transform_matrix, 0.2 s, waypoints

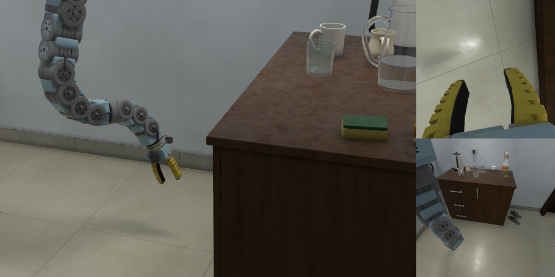R 363 173 174, 41 0 -91, 91 0 41, 58. Base. Camera 1140 -1663 1233, -29 87 -41, 95 32 -1
matrix: 0.000 0.913 0.409 0.363 1.000 -0.001 0.004 0.173 0.004 0.409 -0.913 0.174; gripper: 0.058
base: 0.000 0.000 0.000

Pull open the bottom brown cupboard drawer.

base: 0.002 0.000 0.000
